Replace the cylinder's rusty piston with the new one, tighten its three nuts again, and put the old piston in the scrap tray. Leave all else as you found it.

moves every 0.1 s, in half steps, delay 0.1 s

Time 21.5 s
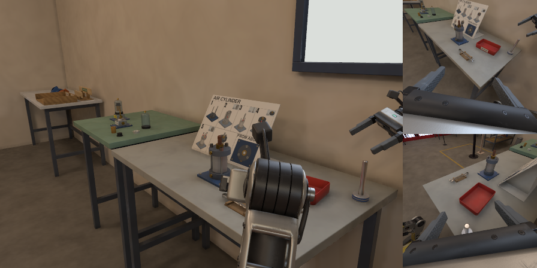C515 R627570469417555506492479597110e690606444 L530564374511546588598512482110e515601292

hold
B500500506
B500500521
L499500498 B500500539
R497500499 B500500551
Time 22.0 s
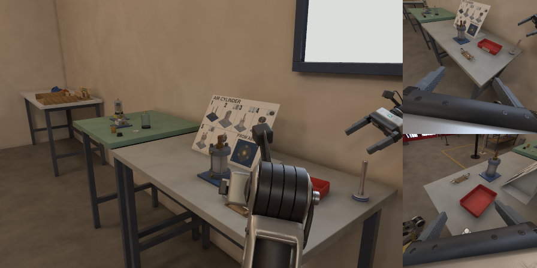C515 R622570469417555502488479597110e687606445 L529564370507547588598512486110e516601289

R497500499 B500500554
B500500547
B500500531
hold
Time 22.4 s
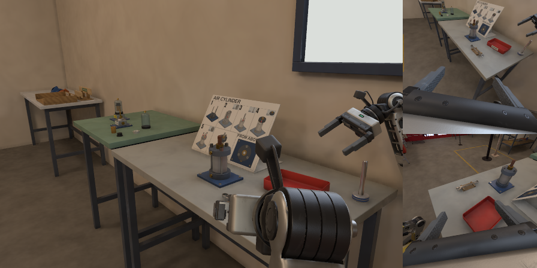C515 R601570467417556490474479594110e670606453 L524564355494546588599512501110e524601272

R503500501 L501500502
hold
hold
hold
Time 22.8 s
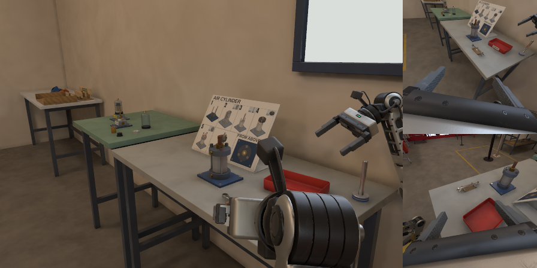C515 R601570466417555489473479594110e667606453 L524564354493546588599512501110e525602270

hold
R500494500e500494500 L500494500e500494500
R500484500e500484500 L500484500e500484500
R500474500e500474500 L500474500e500474500
R500466500e500466500 L500466500e500466500
R500456500e501456502 L500458500e498458501
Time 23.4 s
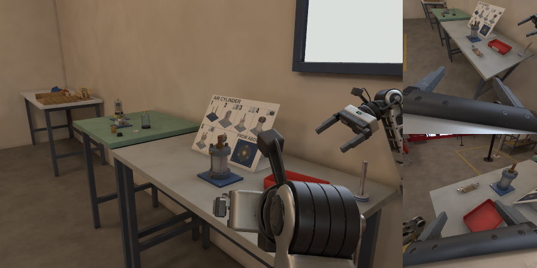C515 R601567466417555489473479594110e667603453 L524561354493546588599512501110e525598270

R500448500e502450504 L500448500e496450505
R500454500e501454502 L500454500e497454504
R500458500e500458500 L500458500e500458500
R500460500e500460500 L500460500e502460499
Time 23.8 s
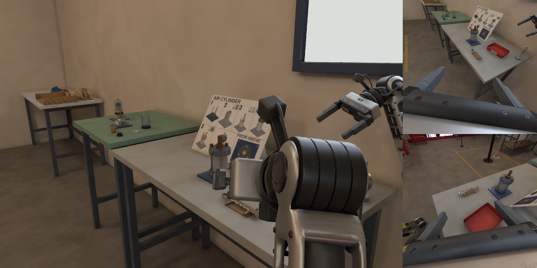C515 R601558466417555489473479594110e668593454 L524552354493546588599512501110e524588271

R500458500e500458500 L500458500e500458500
R500462500e500462500 L500462500e502462499
R500460500e500460500 L500460500e500460500
R500460500e500460500 L500460500e500460500
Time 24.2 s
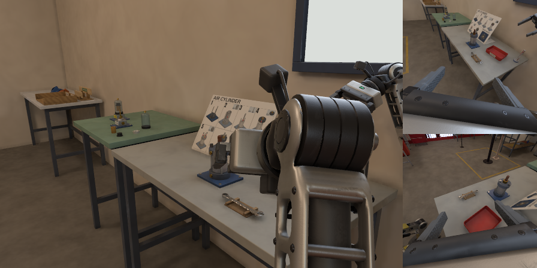C515 R601548466417555489473479594110e668584454 L524542354493547588599512501110e524579271

R500458500e500458500 L500458500e500458500
R500458500e500458500 L500458500e500458500
R500460500e500460500 L500458500e500460500
R500462500e500462500 L500462500e502462499
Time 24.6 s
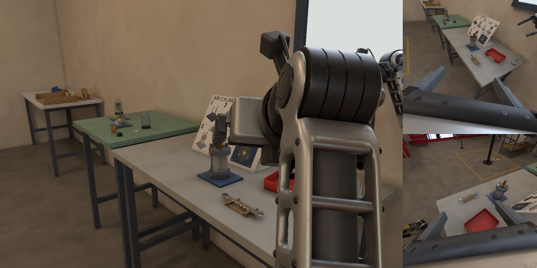C515 R601539466417555489473479594110e668575454 L524533354493547588599512501110e524570271

R500460500e500460500 L500460500e500460500
R500462500e500462500 L500462500e502462499
R500460500e500462500 L500462500e502462499
R500458500e500458500 L500458500e500458500
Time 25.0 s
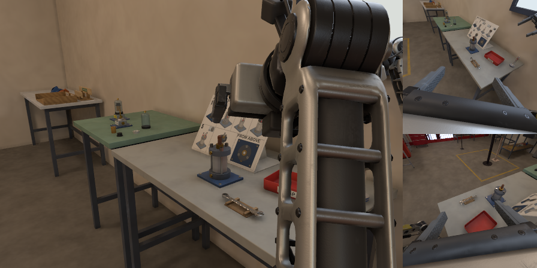C515 R601530466417555489473479594110e668566454 L524524354493547588599512501110e524562271

R500456500e500456500 L500456500e500456500
R500458500e500458500 L500458500e500458500
R500460500e500460500 L500460500e500460500
R500462500e500462500 L500460500e500460500
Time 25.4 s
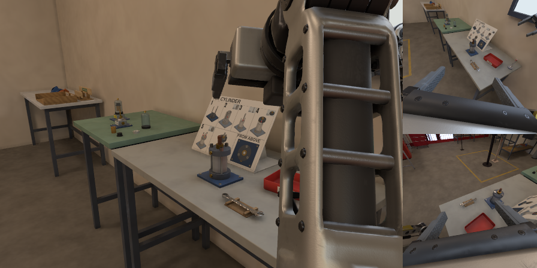C515 R601521466417555489473479594110e668557454 L524515354493547588599512501110e524553271

R500462500e500462500 L500460500e500460500
R500466500e499466498 L500466500e501466497
R500474500e498474496 L500474500e504472495
R500484500e498484496 L500484500e504482495
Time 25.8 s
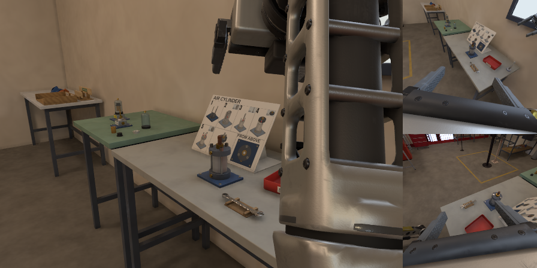C515 R601513466417555489473479594110e668549454 L524507354493547588599512501110e524544271

hold
hold
hold
hold
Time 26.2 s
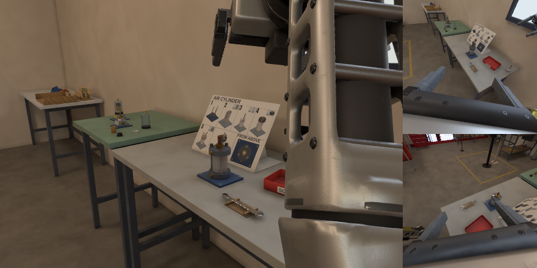C515 R601511466417555489473479594110e667547453 L524505354493546588599512501110e525542270

R500498500
B500500505
B500500513
B500500523
L499500498 B500500532
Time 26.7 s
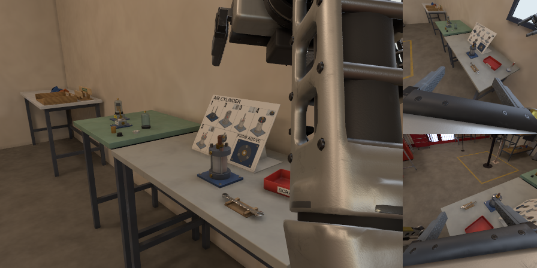C515 R598511466418555488472479594110e665547454 L524505352492547588599512503110e526542268

B500500540
R497500499 L499500498 B500500547
B500500555
B500500562
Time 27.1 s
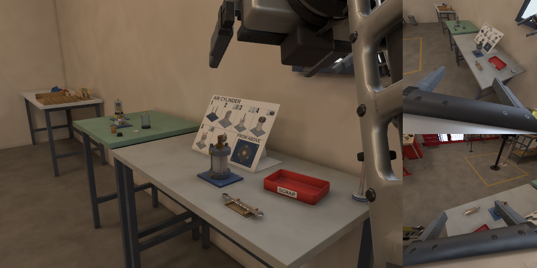C515 R583511461420555478461479590110e651547457 L522505340481546587598512515110e534542257

B500500567
B500500571
B500500575
L499500498 B500500579
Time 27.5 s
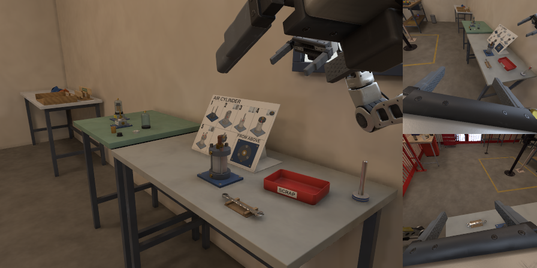C515 R558511449426555463444479580110e626547459 L523505318465546581593512534110e551542239

R499498498 B500500581
B500500582
B500500581
B500500580
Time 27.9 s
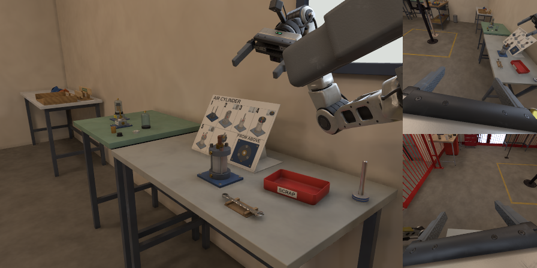C515 R532511429437556446426479564110e596546455 L530505293446546570582512555110e577542223

B500500578
B500500575
B500500571
R501500502 B500500566
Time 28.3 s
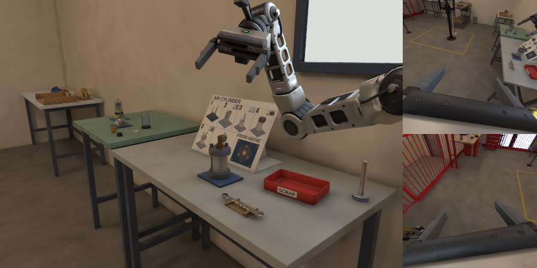C515 R512511403451556433413479545110e568546443 L542505270431546556567512573110e604542214

L501500502 B500500560
B500500553
B500500546
L498500501 B500500538
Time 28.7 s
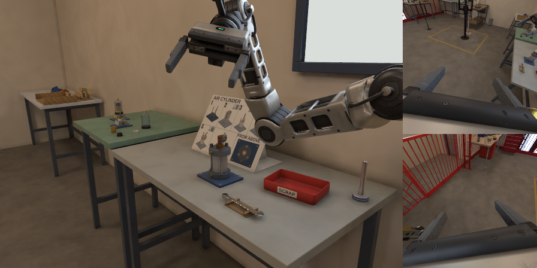C515 R502511380465556425406479528110e549546430 L555505256422546542552512584110e626542211

R501500502 B500500530
B500500521
R499500503 B500500512
R499500503 L498500501 B501500503
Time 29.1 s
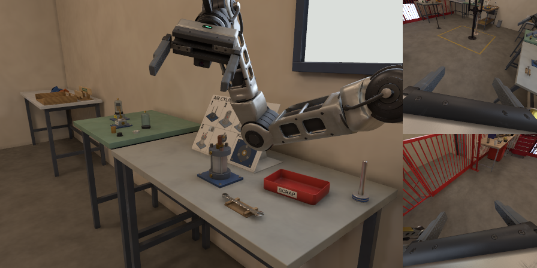C515 R498511368472555422404479519110e540547422 L563505249418546534544512589110e638542211

B504500496
L498500501 B510500490
B516500485
B522500479
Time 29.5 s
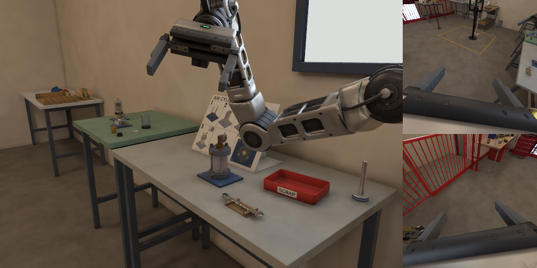C515 R497511368471555422404478520110e539547421 L561505248418546535545512589110e635542210

R500502500 L498500501 B527499473
B533499468
B538499463
R497500499 B543498459
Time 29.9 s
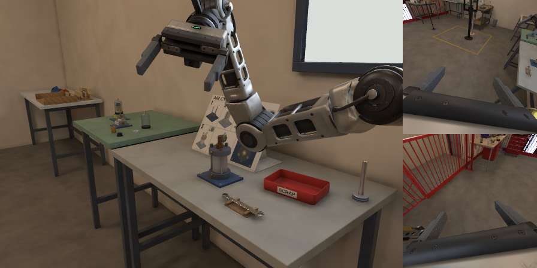C515 R491511372465555424406478527110e537547422 L545505248421546541551512585110e616542204

B547498454
B552498450
B556497445
B560496442
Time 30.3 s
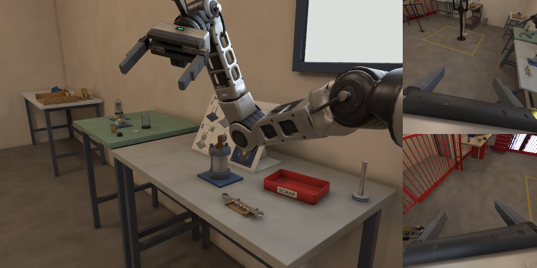C515 R480511380455555430411478540110e533547423 L517505249428546551563512577110e582542196

R499502503 L496500502 B563496439
B565496436
B568496433
B570496432
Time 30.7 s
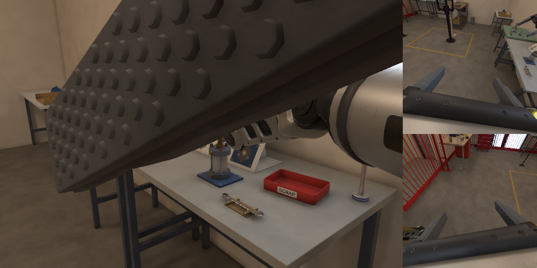C515 R468511393443555439420478556110e527547425 L480505257439547564576512564110e534542193

B572496430
B573495429
L501500502 B574495428
B574495428
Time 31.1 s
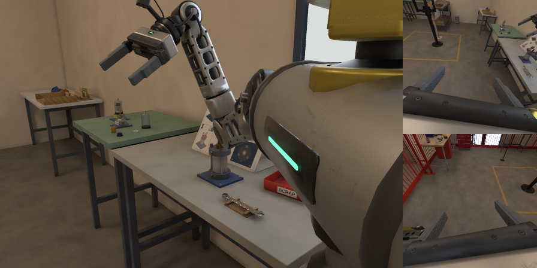C515 R457511409432555453433478571110e522547428 L440505274453546575588512547110e479542200

B573495428
B572495429
B571496431
B570496432
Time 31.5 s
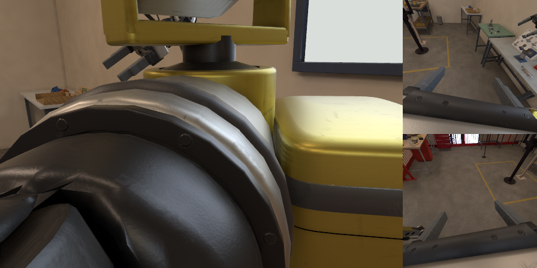C515 R450511429423555469450479584110e518547433 L404505301471547584596512527110e426542220

B568496434
B565496436
B562496439
B559497443
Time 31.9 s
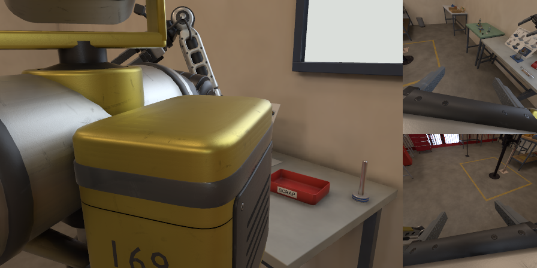C515 R447511448418555485468479592110e514547438 L377505331488547588599512507110e382542247

B555498447
B551498451
B546498455
B541498459
